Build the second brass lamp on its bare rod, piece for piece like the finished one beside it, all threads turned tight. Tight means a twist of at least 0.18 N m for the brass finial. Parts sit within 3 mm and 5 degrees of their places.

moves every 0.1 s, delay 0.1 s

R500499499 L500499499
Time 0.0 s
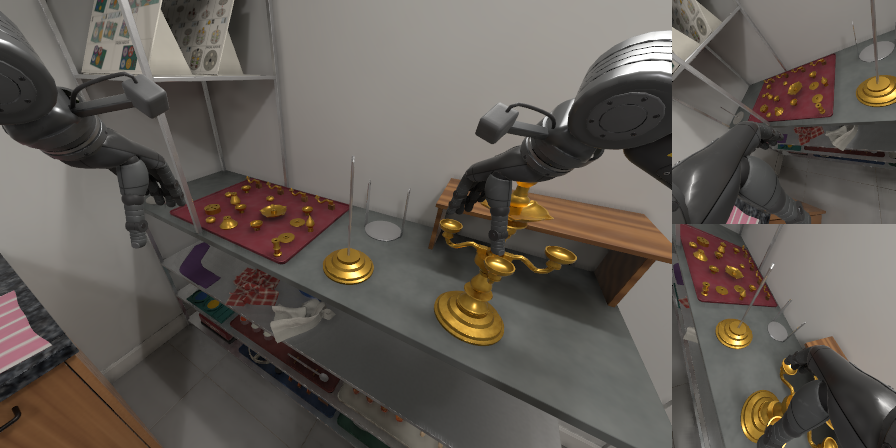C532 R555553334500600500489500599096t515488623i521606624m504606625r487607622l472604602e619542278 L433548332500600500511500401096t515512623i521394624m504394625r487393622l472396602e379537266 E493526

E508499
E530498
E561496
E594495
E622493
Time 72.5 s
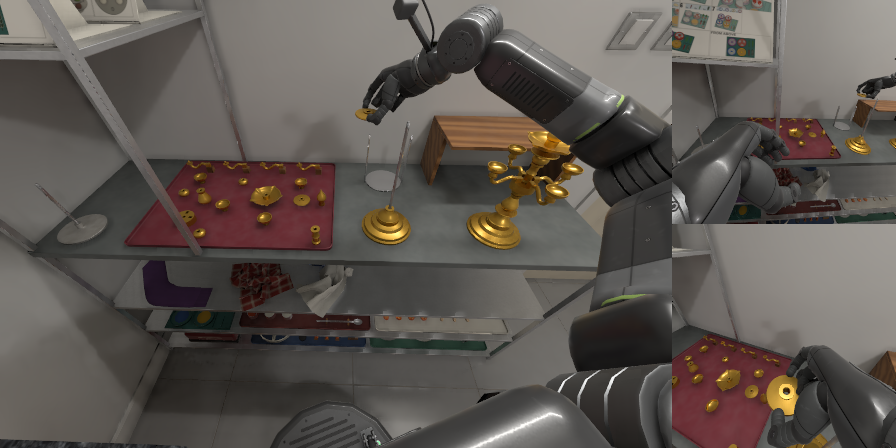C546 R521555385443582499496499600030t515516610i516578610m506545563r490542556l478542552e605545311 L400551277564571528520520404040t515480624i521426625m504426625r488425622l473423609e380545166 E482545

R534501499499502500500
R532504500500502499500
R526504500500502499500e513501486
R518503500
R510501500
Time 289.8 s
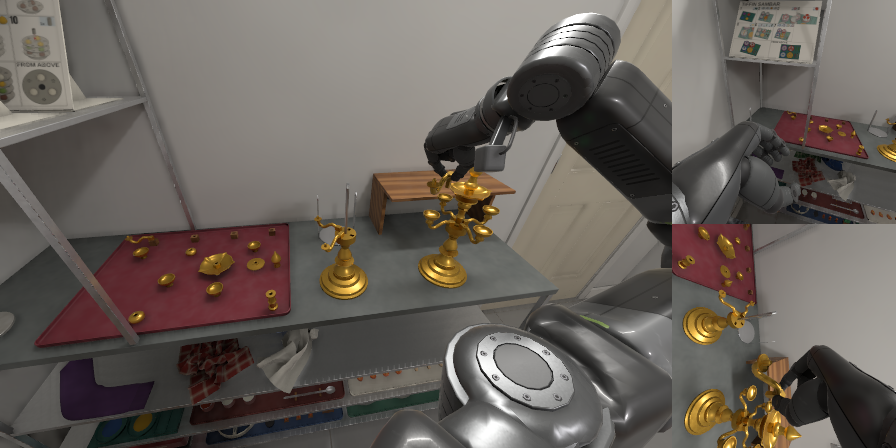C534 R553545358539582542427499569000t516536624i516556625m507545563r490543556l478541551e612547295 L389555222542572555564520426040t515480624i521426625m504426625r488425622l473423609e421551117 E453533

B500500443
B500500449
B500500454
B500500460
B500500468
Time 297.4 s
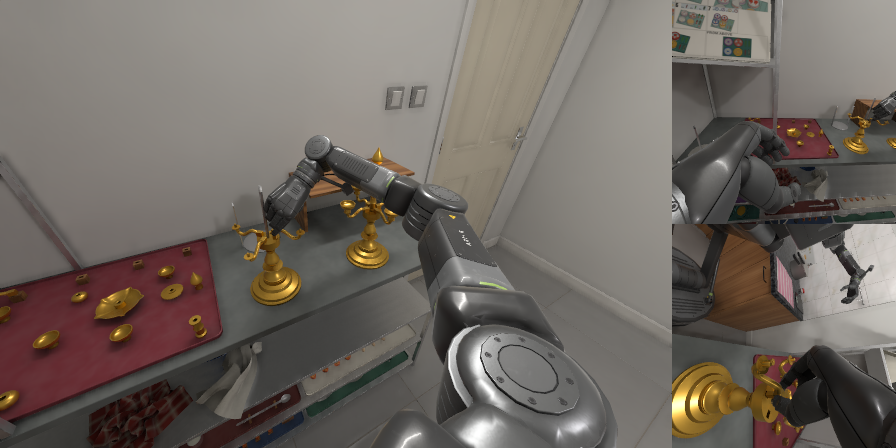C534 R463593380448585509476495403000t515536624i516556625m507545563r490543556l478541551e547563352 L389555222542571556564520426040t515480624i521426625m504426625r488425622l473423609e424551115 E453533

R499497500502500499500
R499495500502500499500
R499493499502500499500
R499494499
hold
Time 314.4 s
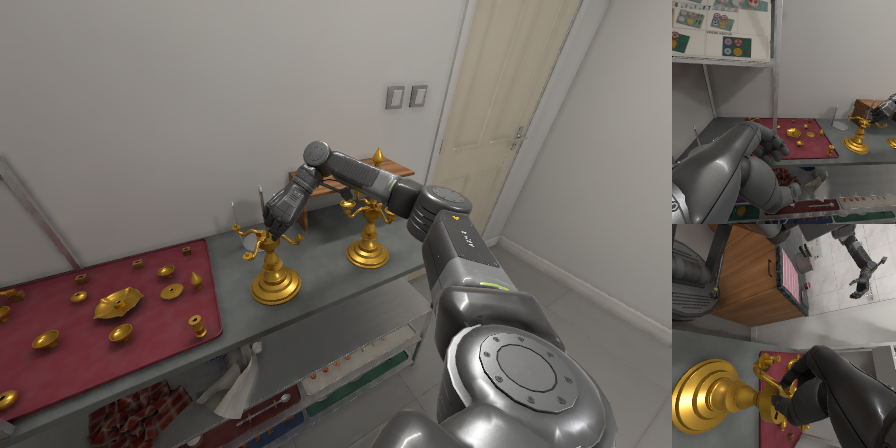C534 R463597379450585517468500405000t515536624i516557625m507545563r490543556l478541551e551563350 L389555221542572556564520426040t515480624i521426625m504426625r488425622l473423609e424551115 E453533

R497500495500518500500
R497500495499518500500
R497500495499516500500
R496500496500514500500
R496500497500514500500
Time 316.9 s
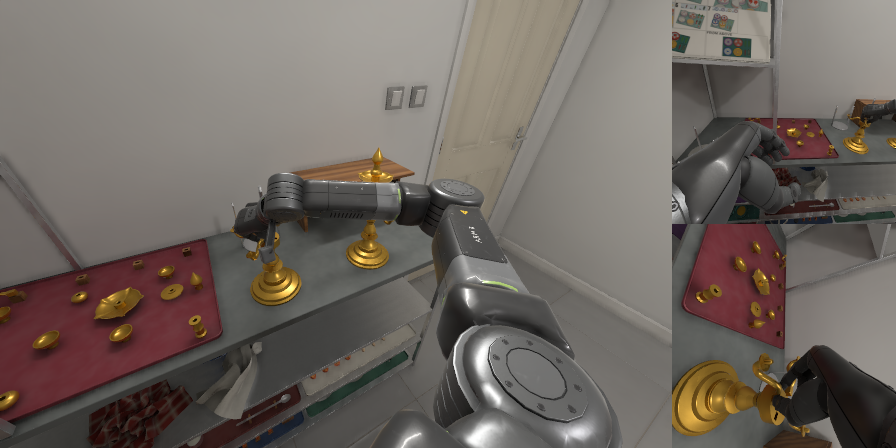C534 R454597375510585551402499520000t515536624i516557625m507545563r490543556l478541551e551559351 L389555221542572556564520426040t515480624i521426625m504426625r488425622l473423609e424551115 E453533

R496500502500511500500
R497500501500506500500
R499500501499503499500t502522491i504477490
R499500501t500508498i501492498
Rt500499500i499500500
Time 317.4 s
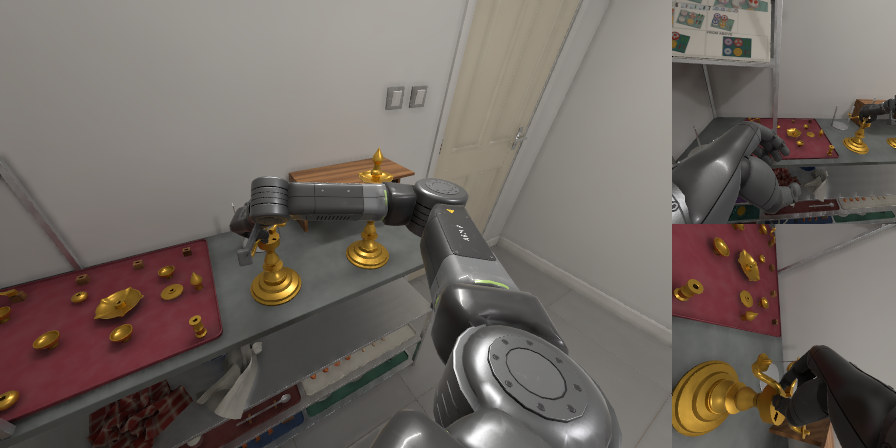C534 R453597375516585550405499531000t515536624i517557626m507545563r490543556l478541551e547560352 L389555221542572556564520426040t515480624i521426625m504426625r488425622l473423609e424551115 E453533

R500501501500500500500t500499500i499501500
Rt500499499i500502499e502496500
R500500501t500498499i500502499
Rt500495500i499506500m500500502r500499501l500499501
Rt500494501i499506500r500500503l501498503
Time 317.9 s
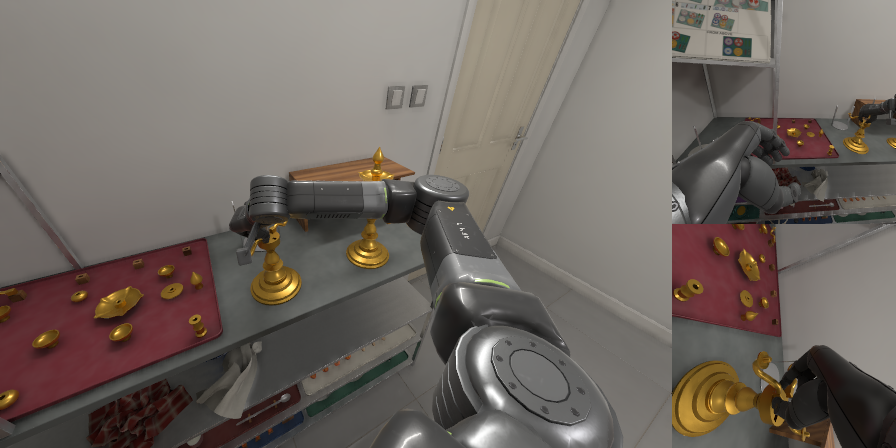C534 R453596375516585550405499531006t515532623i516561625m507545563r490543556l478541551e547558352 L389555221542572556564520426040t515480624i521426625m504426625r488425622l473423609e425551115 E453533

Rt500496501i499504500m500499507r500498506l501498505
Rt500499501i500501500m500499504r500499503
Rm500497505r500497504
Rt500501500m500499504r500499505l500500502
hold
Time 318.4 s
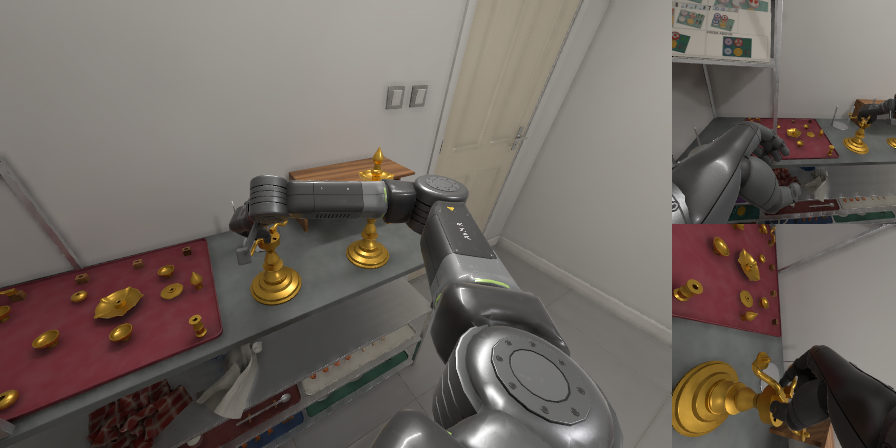C534 R453596375516585550405499531010t515528625i515565626m507542571r490540563l478539556e547558352 L389555221542571556564520426040t515480624i521426625m504426625r488425622l473423609e425551115 E453533

Rr500500502l500500502
Rm499501502r500500501
R500499501l501500502
R500494500
R499488497
R497480492
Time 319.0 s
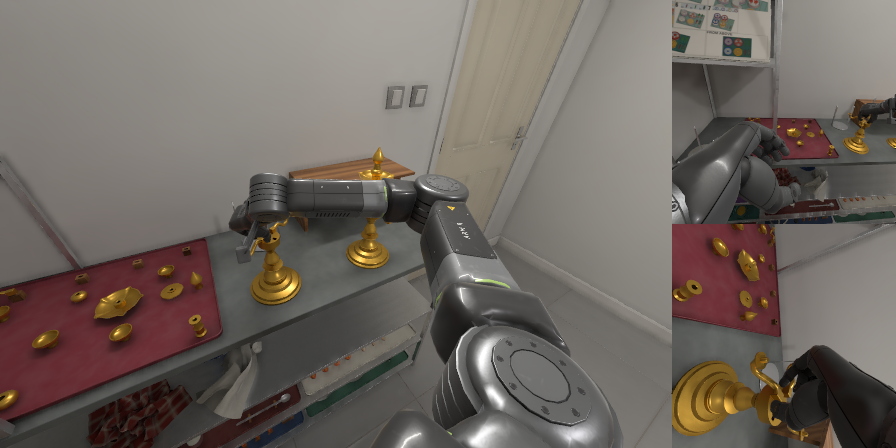C534 R453594374516585550405499531010t515529624i515565626m506543574r490540566l479539559e547557352 L389555221542572556564520426040t515480624i521426625m504426625r488425622l473423609e425551115 E453533

R495474488
R495471485
R497471483499501501500
R503474483497502502500
R509478485495502502500
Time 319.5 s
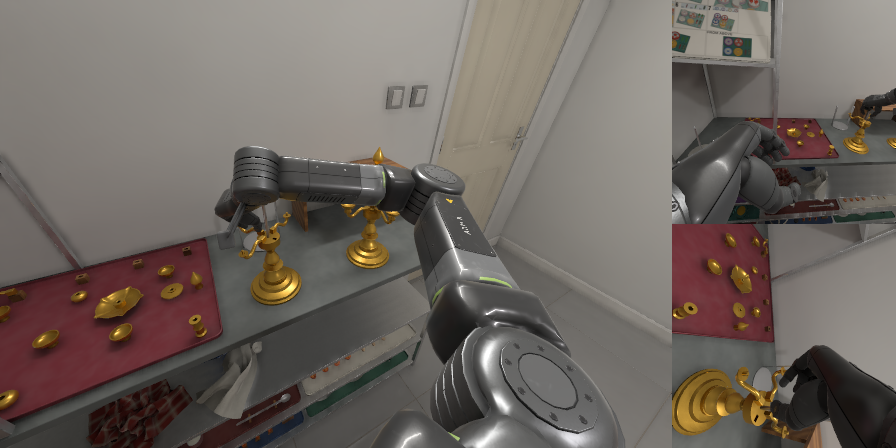C534 R452580366515586548405498532010t515529624i515565626m506543574r490540566l479539560e543552352 L389555221543571556564520426040t515480624i521426625m504426625r488425622l473423609e425551115 E453533

R513483488495503502500
R516488490495503503500
R527490491493504504500
R539492490490506505500
R548497493489507506500e550501486
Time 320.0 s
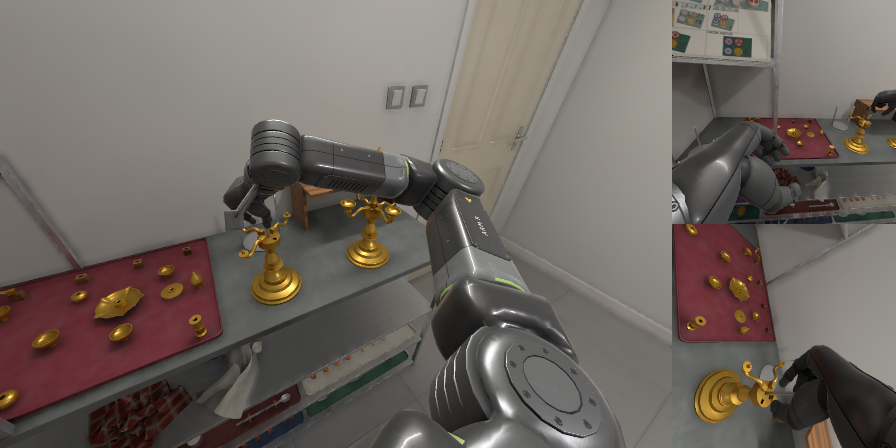C534 R464573359512592536408496539010t515529624i515565626m506543574r490540566l479539560e554551350 L389555221543571556564520426040t515480624i521426625m504426625r488425622l473423609e425551115 E453533

R554503498488507507500
R554509505487507507500
R553513509487507506500
R553512508487507507500
R553507502487507507500
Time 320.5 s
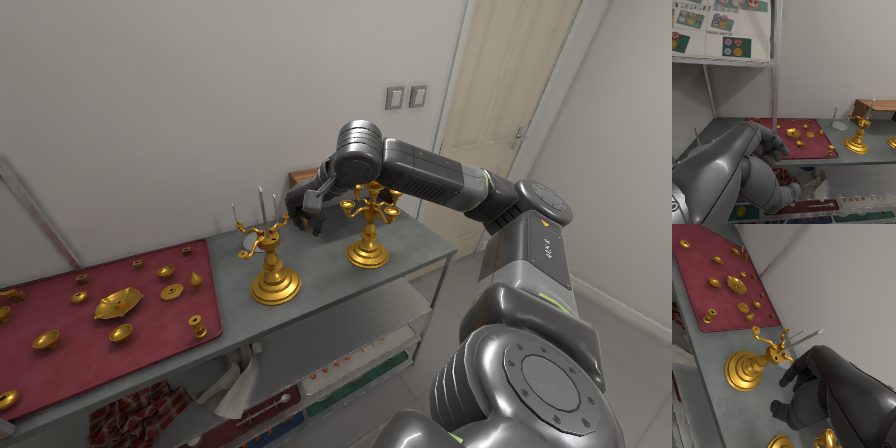C534 R492578360502599514415495552010t515529624i515565626m506543574r490540566l479539560e586556334 L389555221542571556564520426040t515480624i521426625m504426625r488425622l473423609e424551115 E453533

R552500493487507507500
R551495486487507507500
R550492482488507507500e535512452
R548491481488507506500e528515454
R546491481488506506500e522515457
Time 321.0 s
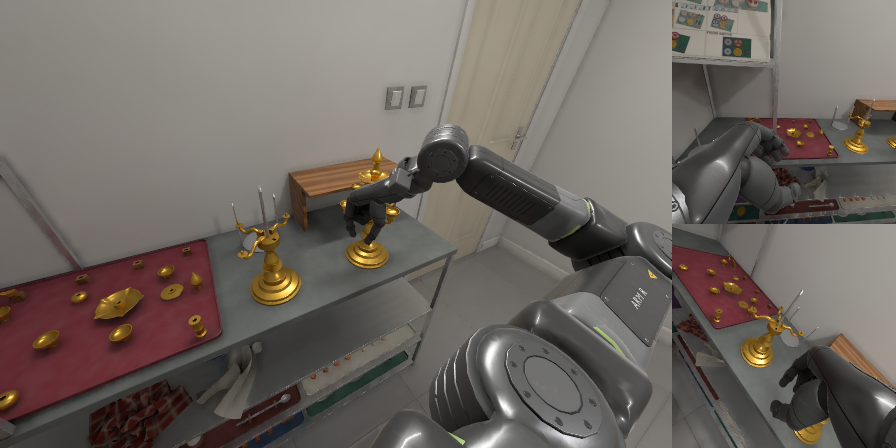C534 R519576351489599493423496564010t515529624i515565626m506543574r490540566l479539560e606562309 L389555222542571556564520426040t515480624i521426625m504426625r488425622l473423609e424551115 E453533

R541491483489505505500e517512461
R529494488492504503500e511510472
R518496493495503502500e505505483
R508498497e502503492
hold
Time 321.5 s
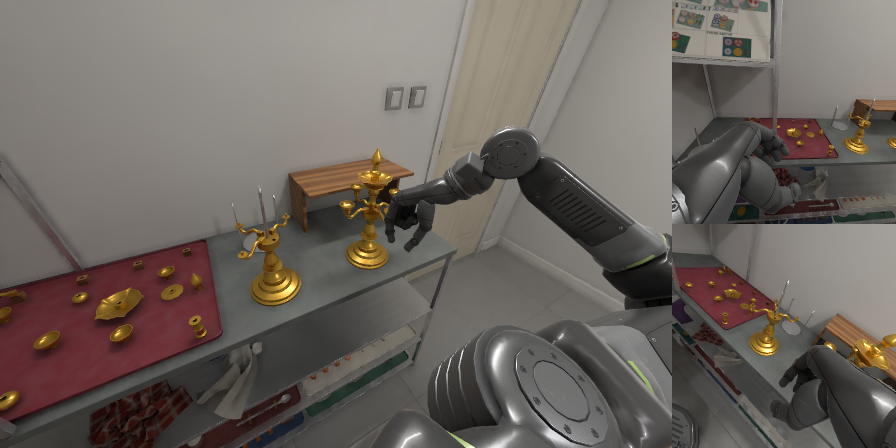C534 R532574345481597482428499569010t515529624i515565626m506543574r490540566l479539560e611566296 L388556222542572556564520426040t515480624i521426625m504426625r488425622l473423609e423551115 E453533

hold
hold
hold
B500500504
B500500510
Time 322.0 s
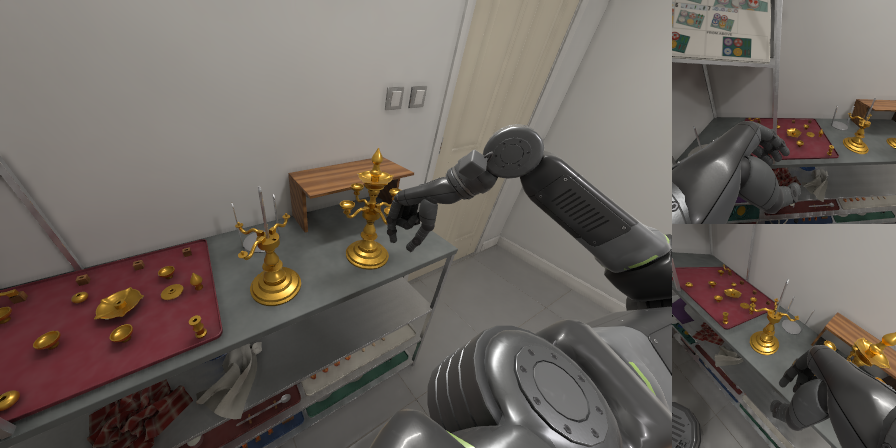C534 R533574345482597482428499569010t515529624i515565626m506543574r490540566l479539560e611566296 L389555222542572556564520426040t515480624i521426625m504426625r488425622l473423609e424551115 E453533

B500500517
B500500524
B500500532
B500500539
B500500545
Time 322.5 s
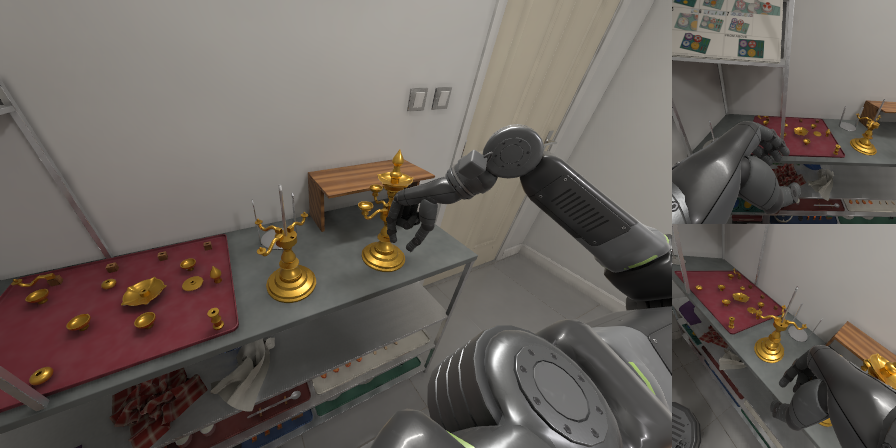C534 R533574345482597482428499569010t515529624i515565626m506543574r490540566l479539560e611566296 L389555222542572556564520426040t515480624i521426625m504426625r488425622l473423609e424551115 E453533

B500500551
B500500557
B500500562
B500500566
B500500570
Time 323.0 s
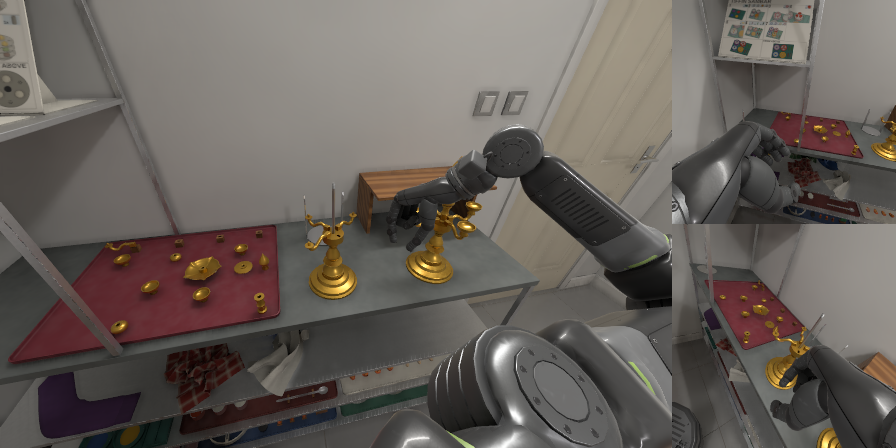C534 R533574345482597482428499569010t515529624i515565626m506543574r490540566l479539560e611566296 L389555222542572556564520426040t515480624i521426625m504426625r488425622l473423609e424551115 E453533

B500500573
B500500577
B500500581
B500500582
B500500583
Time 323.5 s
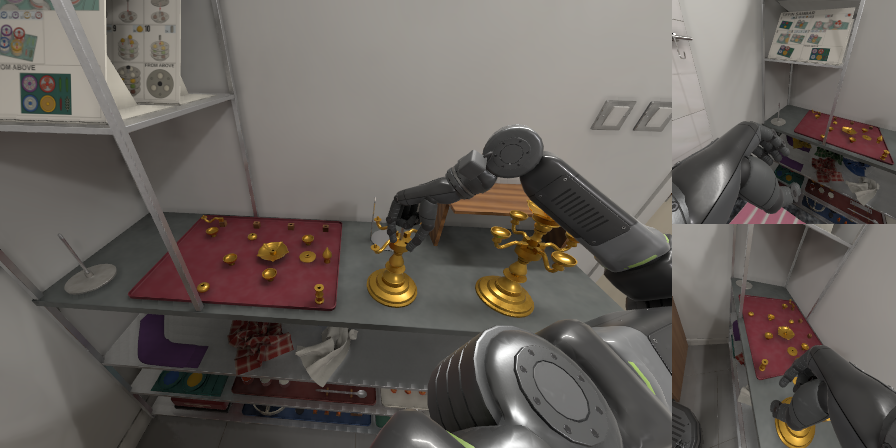C534 R533574345482597482428500569010t515529624i515565626m506543574r490540566l479539560e611566296 L389555222542571556564520426040t515480624i521426625m504426625r488425622l473423609e424551115 E453533

B500500585
B500500583
B500500583
B500500582
B500500581
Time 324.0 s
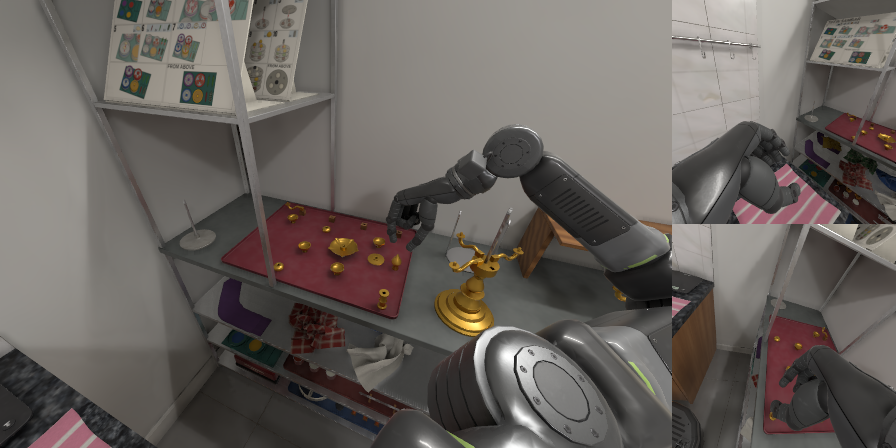C534 R533574345482597482428500569010t515529624i515565626m506543574r490540566l479539560e611566296 L389555222542571556564520426040t515480624i521426625m504426625r488425622l473423609e424551115 E453533

B500500578
B500500575
B500500572
B500500568
B500500562
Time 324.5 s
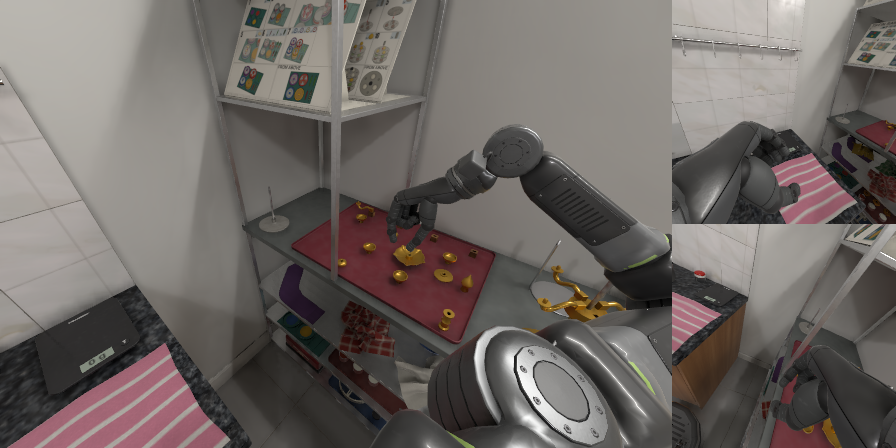C534 R533574345482597482428500569010t515529624i515565626m506543574r490540566l479539560e611566296 L389555222542571556564520426040t515480624i521426625m504426625r488425622l473423609e424551115 E453533

B500500556
B500500552
B500500546
B500500540
B500500533
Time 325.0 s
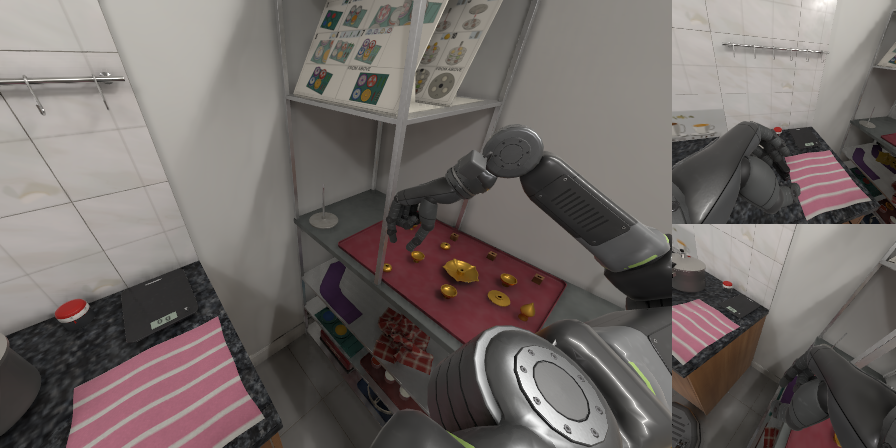C534 R533574345482597482428500569010t515529624i515565626m506543574r490540566l479539560e611566296 L389555222542572556564520426040t515480624i521426625m504426625r488425622l473423609e424551115 E453533

B500500526
B500500518
B500500512
B500499505
B500493501
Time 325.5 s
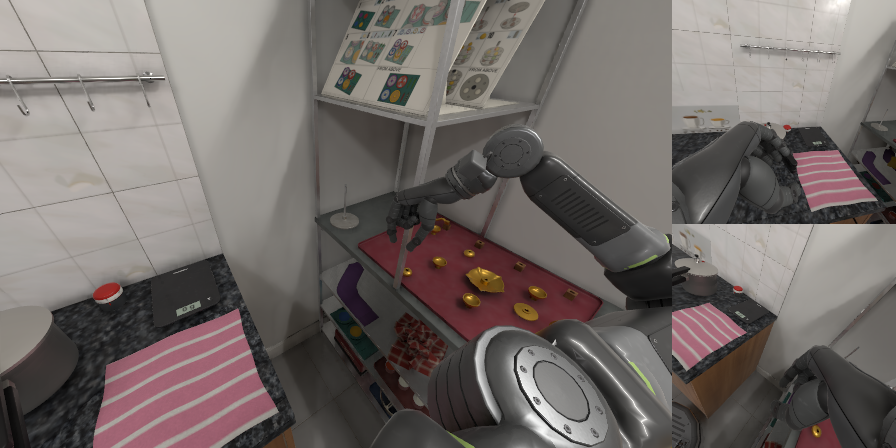C534 R533573345482597482428500569010t515529624i515565626m506543574r490540566l479539560e611566296 L389555222542571556564520426040t515480624i521426625m504426625r488425622l473423609e424551115 E453533

B500481499
B500468500
B500456500
B499448500
B499444499
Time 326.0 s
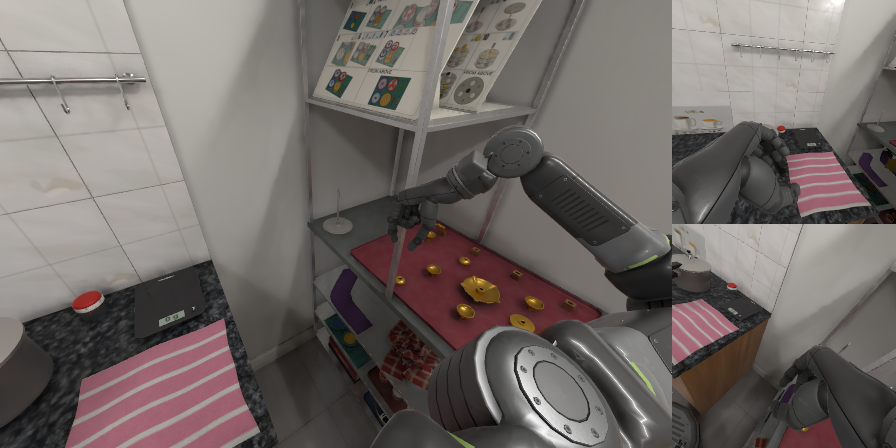C534 R533574345482597482428499569010t515529624i515565626m506543574r490540566l479539560e612566296 L389555223542572555564520426040t515480624i521426625m504426625r488425622l473423609e424551116 E453533

B499445500
B500448500
B500457500
B500467499
B500479500
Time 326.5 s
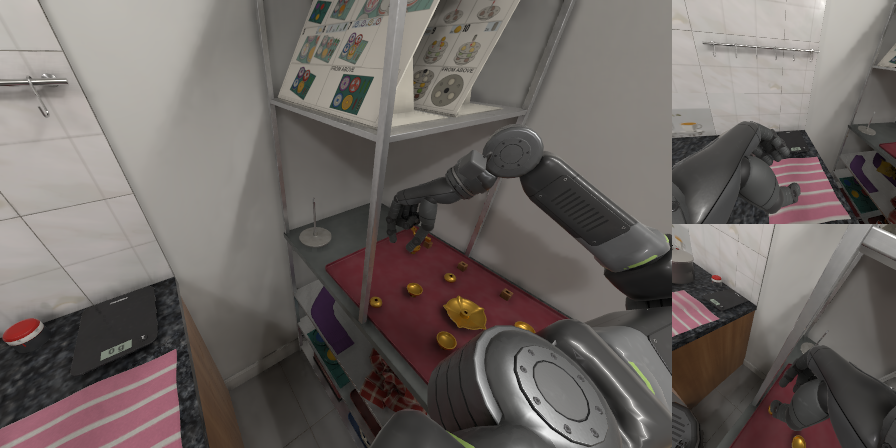C534 R532574344482597481428499569010t515529624i515565626m506543574r490540566l479539560e610566295 L388555221542572555564520426040t515480624i521426625m504426625r488425622l473423609e423551114 E453533

B500492500
hold
hold
hold
R501501504499500500500
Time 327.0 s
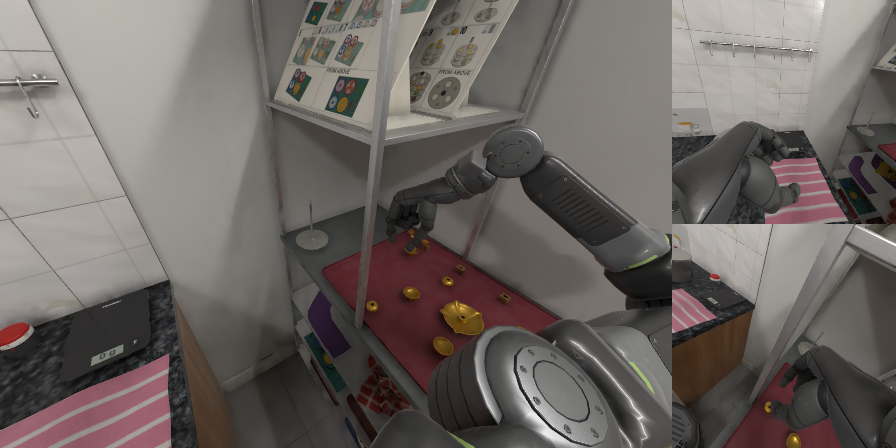C534 R533573345482597482428499569010t515529624i515565626m506543574r490540566l479539560e612566297 L389556222543571556564520426040t515480624i521426625m504426625r488425622l473423609e424551116 E453533

hold
hold
hold
hold
R502500501500502499500t500499500
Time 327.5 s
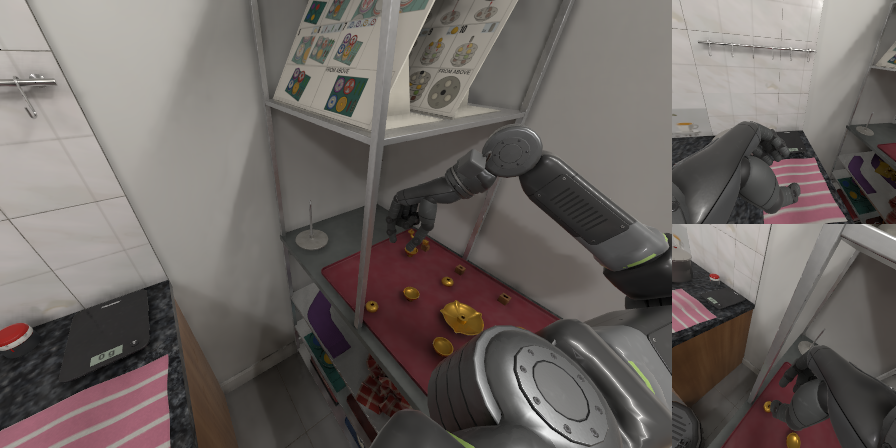C534 R532574345482597481427500569010t515529624i515565626m506543574r490540566l479539560e611566296 L389555222542572556564520426040t515480624i521426625m504426625r488425622l473423609e424551115 E453533

R508500504500505498500
R518501508500509497500
R526502511499512495500
R532503513499515494500
R535504514500517493500e504498484
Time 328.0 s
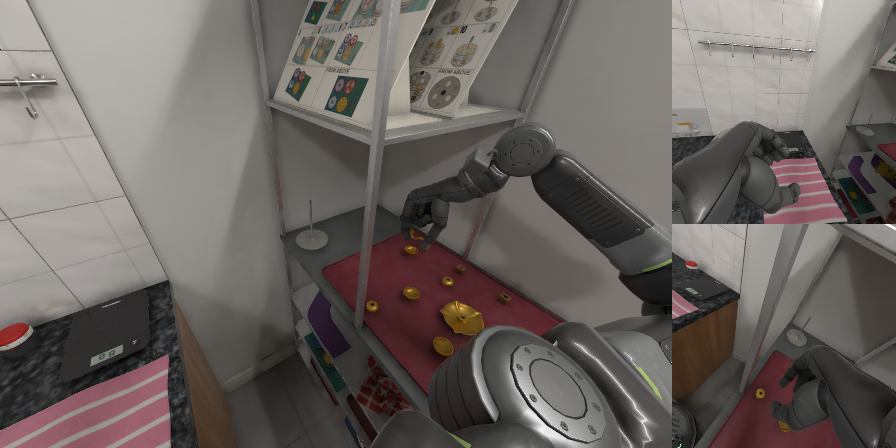C534 R543575349485597483441505581011t515528624i515565626m506543574r490540566l479539560e613565290 L389555222542572556564520426040t515480624i521426625m504426625r488425622l473423609e424551115 E453533

R536504514500518493500
R537503515499519493500
R536503515499518492500
R536504515500518492500
R536504515500518492500e502495491
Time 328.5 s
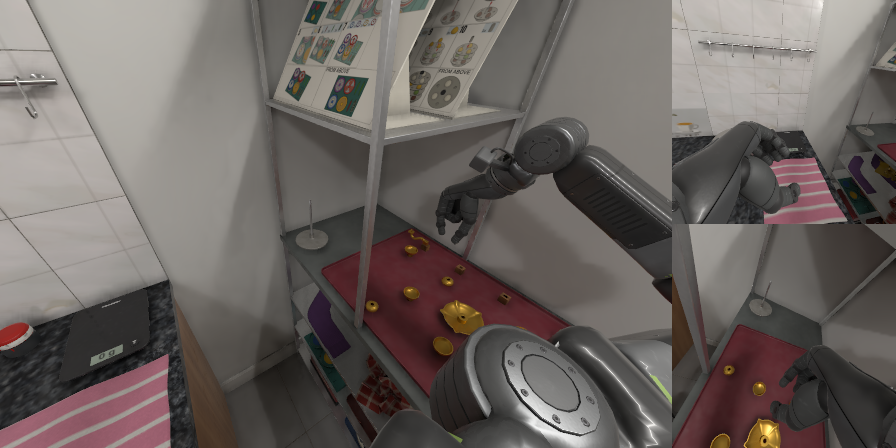C534 R564577356493599486472512595011t515528624i515565626m506543574r490540566l479539560e615561284 L389555222542572556564520426040t515480624i521426625m504426625r488425622l473423609e423551115 E453533

R537503515500518493500
R537503515500518493500
R536504514499518492500
R535504515499519492500
R533504515500518492500
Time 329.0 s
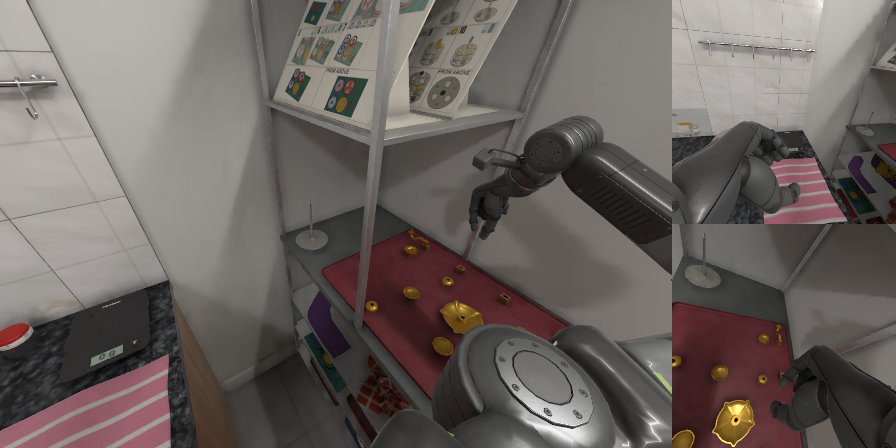C534 R584579364501599485507514599011t515528624i515565626m506543574r490540566l479539560e615556282 L388555222542572556564520426040t515480624i521426625m504426625r488425622l473423609e423551115 E453533

R529506516500518492500e499493505
R524510517500518493500
R517513519500518493500
R511515519500518492500
R504519520499518492500
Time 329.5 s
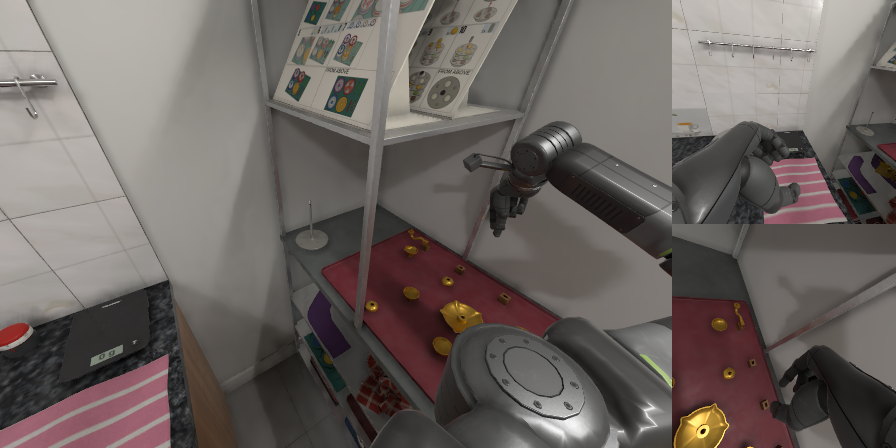C534 R596585372508598483541512591011t515528624i515565626m506543574r490540566l479539560e613552288 L388555222542572556564520426040t515480624i521426625m504426625r488425622l473423609e423551115 E453533

R499522521499518493500
R493525522500518493500
R488527523500518492500
R484529525500518492500
R483530527500517493500
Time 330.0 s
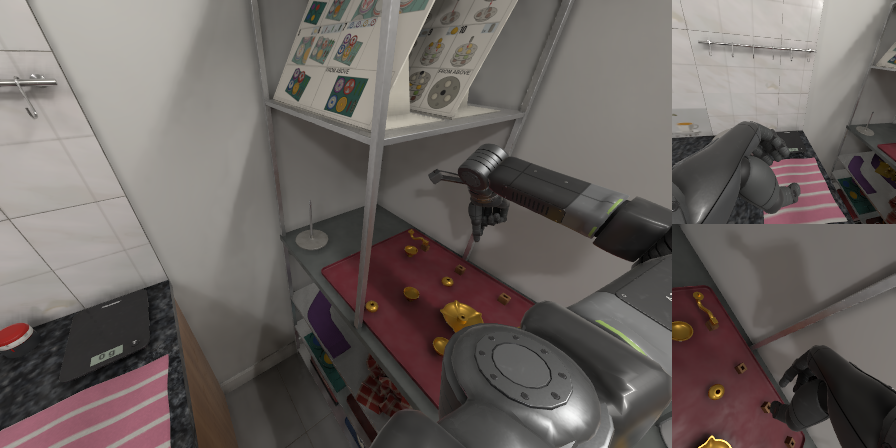C534 R593599384515596478569506572011t515528624i515565626m506543574r490540566l479539560e607551307 L389555222542572556564520426040t515480624i521426625m504426625r488425622l473423609e423551115 E453533

R483531532500516494500
R484530536500513495500
R487523534500508496500
R491515528500504498500
R494510523
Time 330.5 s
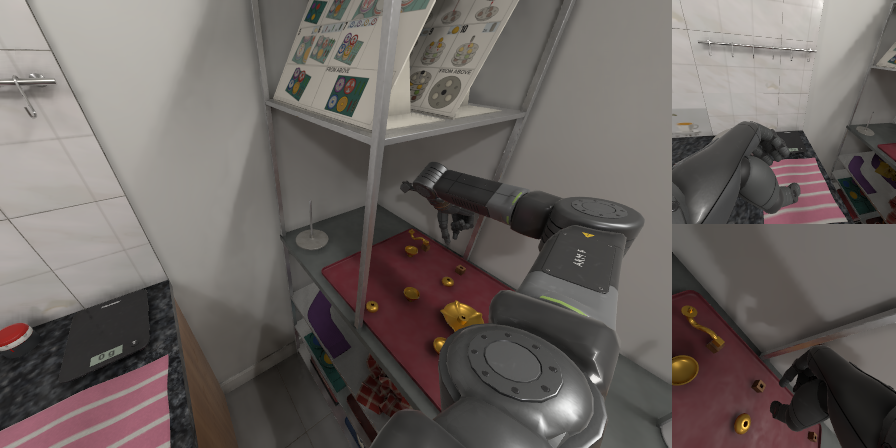C534 R587613400517595474583501556011t515528624i515565626m506543574r490540566l479539560e592556328 L389555222542572555564520426040t515480624i521426625m504426625r488425622l473423609e424551115 E453533

R495508521
R493512530
R491517539
R490519542
R491519541
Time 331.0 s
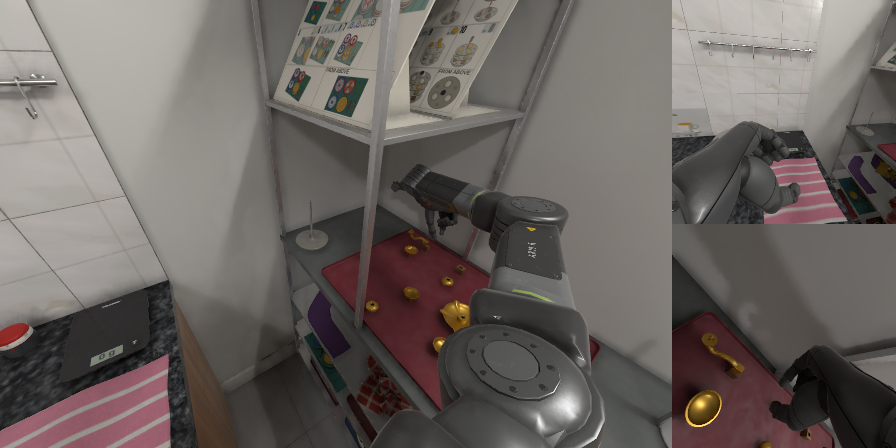C534 R584620417517595474583501556011t515528624i515565626m506543574r490540566l479539560e577563340 L389555222542572556564520426040t515480624i521426625m504426625r488425622l473423609e424551115 E453533

R493514531
R495508519
R497502508
hold
hold
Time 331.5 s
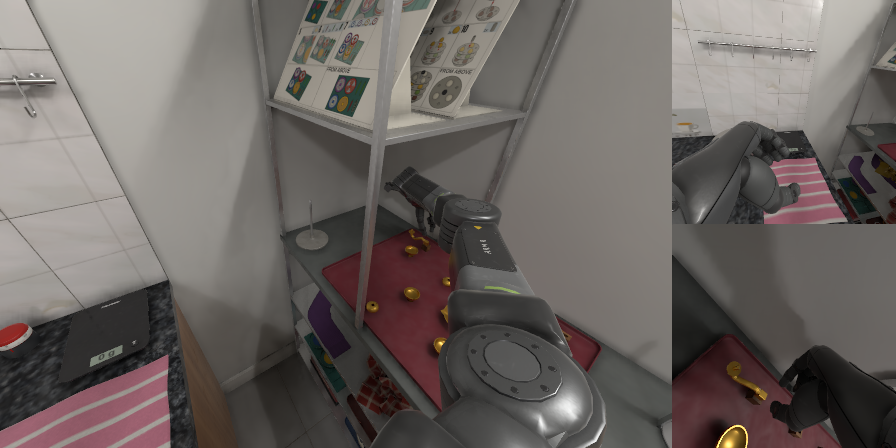C534 R582625426517595474583501556011t515528624i515565626m506543574r490540566l479539560e563567347 L389555221542572555564520426040t515480624i521426625m504426625r488425622l473423609e424551115 E453533

hold
R499499501
hold
R499501500
R499506500
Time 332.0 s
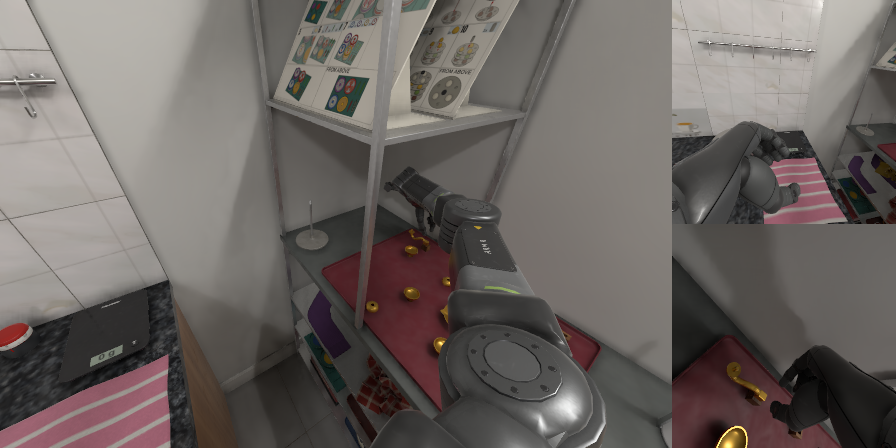C534 R582625426517595474583500556011t515528624i515565626m506543574r490540566l479539560e563567346 L389555221542572556564520426040t515480624i521426625m504426625r488425622l473423609e424551115 E453533

R499512500
R499518500
R500521500500501499500
R499519501
R498513501
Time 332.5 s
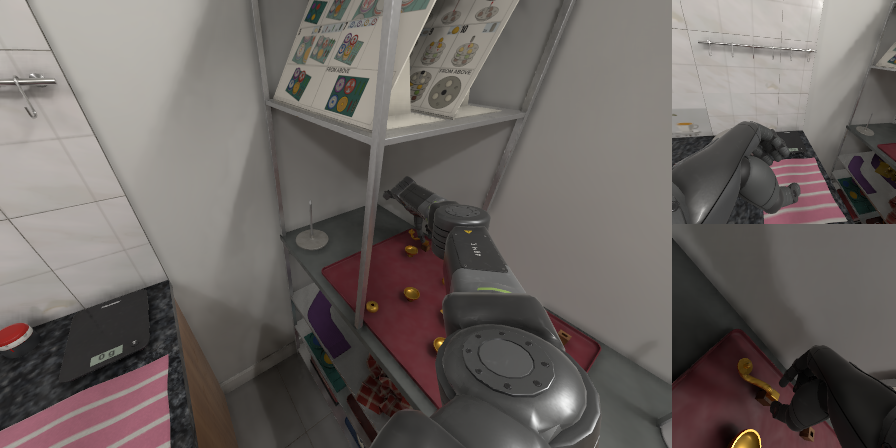C534 R583635426518595474583500556011t515528624i515565626m506543574r490540566l479539560e558572347 L389555221542572555564520426040t515480624i521426625m504426625r488425622l473423609e424551115 E453533

R499506500
hold
hold
Rt500506500i500495500
hold
Ri500494500
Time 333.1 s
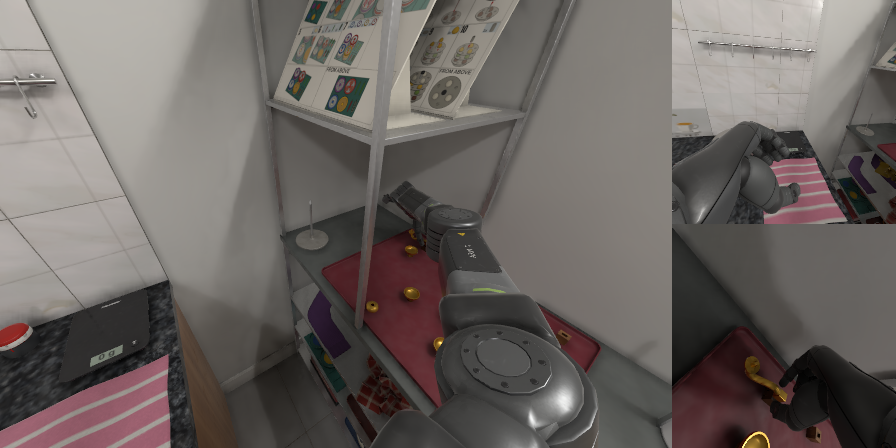C534 R583636427518595474583500556007t515531625i515563626m506543574r490540566l479539560e558573348 L389555221542572556564520426040t515480624i521426625m504426625r488425622l473423609e424551115 E453533

Rt500505500i501494500
Rt500501500i501494500
Ri500496500
Rt501512496i502489495m500500499r500500499l500500499
Rt503524491i504478490m500500497r500500497l500500497
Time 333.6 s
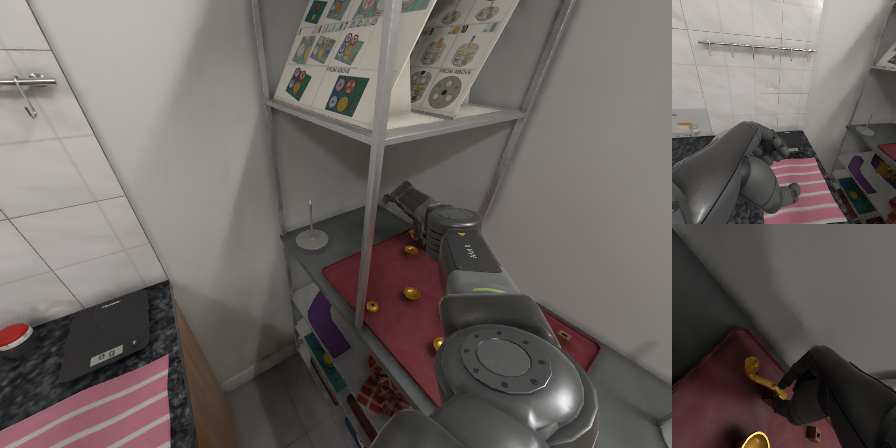C534 R583636427518595474583500556002t515533625i516557626m506543574r490540566l479539560e558573348 L389555221542572555564520426040t515480624i521426625m504426625r488425622l473423609e424551115 E453533

Rt504532485i506471484
Rm500500497r500500497l501501497
Rm500500497r500500497l501501498
Ri506471485m500500497l501501498
Rm500500497r500500497l500500498
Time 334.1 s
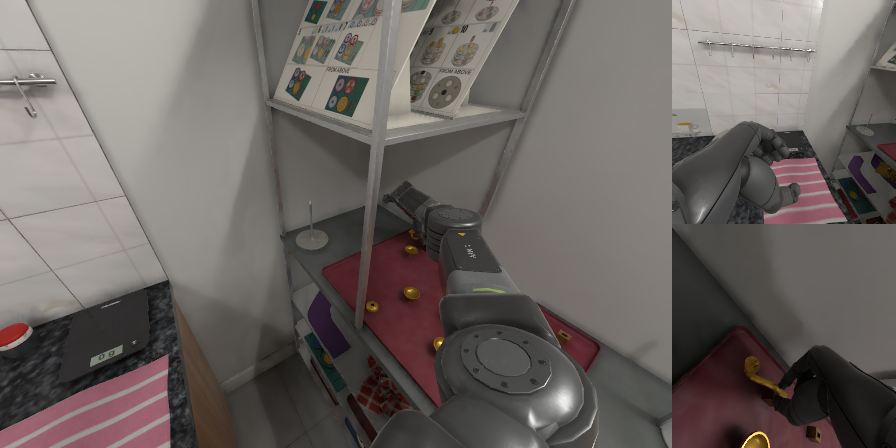C534 R583636426518595474583500556000t515536624i516556625m506544569r490540561l479540555e558573348 L389555221542572555564520426040t515480624i521426625m504426625r488425622l473423609e424551115 E453533

hold
Rt504530487m500500497r500501497l500500498
hold
Rm500500497r500501498l500501498
R498498500
Rt504530486m500501498r500501498
R498498500
hold
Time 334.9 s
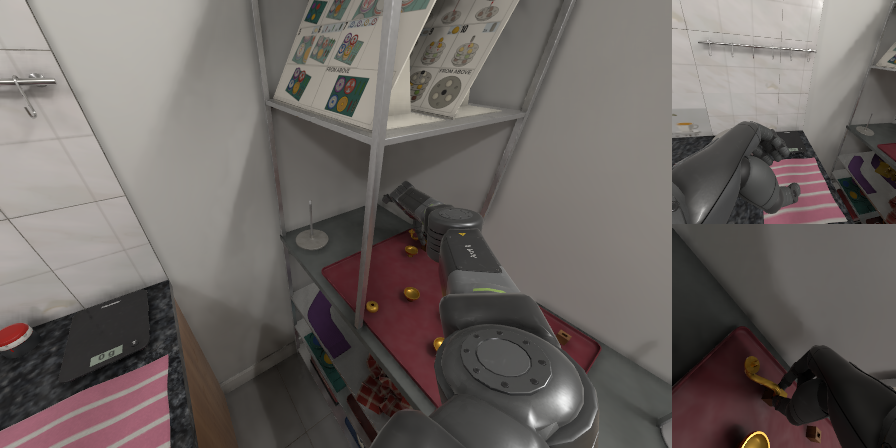C534 R582636426518595474583500556000t515536624i516556625m506545564r490541556l478541551e558573347 L389555221542572555564520426040t515480624i521426625m504426625r488425622l473423609e424551115 E453533

Rm500500499r499502499l500501499
hold
R498493500
R498487500
R499481499
R500479498e511487498
R503483493500500499500
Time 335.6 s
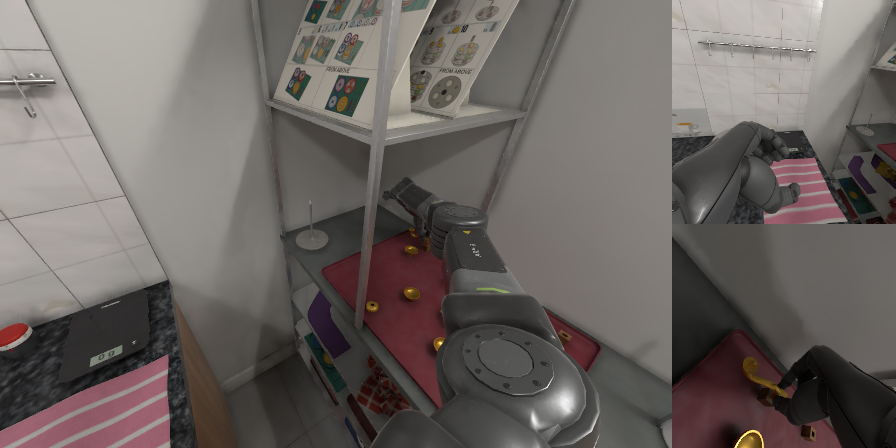C534 R582631426518595475583499556000t515536624i516556625m506545563r489543556l478542551e561569347 L389555221542572555564520426040t515480624i521426625m504426625r488425622l473423609e424551114 E453533

R507490486500500497500
R513496476501500494500
R517499468501500492500
R520499464501499491500
R520499463501499491500
